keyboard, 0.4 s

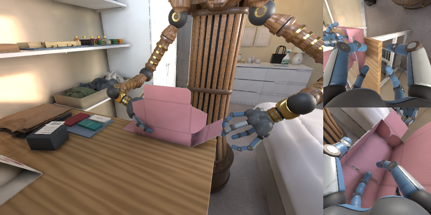R -38 416 711, 81 52 -28, -38 9 -92, 167, tips 0 -103 179, 10 0 179, 6 83 181, -41 1 175. L 315 416 577, -67 69 28, 72 51 47, 88, tips 0 54 179, 53 0 179, 0 -53 179, -54 0 179. Base. Camera 1235, 0 42 91, 100 1 0

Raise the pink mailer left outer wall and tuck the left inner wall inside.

R> x15 L> a47 r25 w19 i3 j7
